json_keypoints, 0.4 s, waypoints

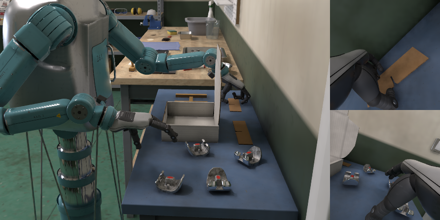R 341 -296 967, 47 33 -82, 88 -24 41, 96, tips 15 -12 123, 21 106 124, 4 106 125. L 617 283 879, 0 0 -100, -100 2 0, 32, tips 16 -14 108, 16 -79 109, 6 -44 74. Base. Camera 446 -1226 1400, -8 94 -34, 100 8 -1
{"right": {"points": [284.1, -335.9, 1064.9, 289.7, -282.1, 943.0, 391.7, -310.5, 990.5], "thumb": [15.1, -11.9, 123.1], "index": [21.2, 105.7, 124.2], "middle": [4.1, 106.2, 125.3]}, "left": {"points": [616.9, 283.6, 998.8, 590.4, 284.1, 878.9, 642.6, 282.8, 878.7], "thumb": [15.8, -14.3, 108.3], "index": [15.7, -79.4, 109.4], "middle": [6.3, -43.5, 74.4]}, "base": [0.0, 0.0, 0.000]}

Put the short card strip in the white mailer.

{"right": {"points": [284.1, -335.9, 1064.8, 289.8, -282.1, 943.0, 391.8, -310.5, 990.4], "thumb": [15.0, -11.9, 123.1], "index": [21.2, 105.6, 124.3], "middle": [4.0, 106.1, 125.3]}, "left": {"points": [616.8, 284.0, 995.5, 593.9, 284.5, 875.6, 639.0, 283.4, 875.5], "thumb": [16.8, -19.3, 106.2], "index": [16.7, -74.2, 107.0], "middle": [6.3, -43.7, 73.9]}, "base": [-0.2, -0.3, 0.000]}
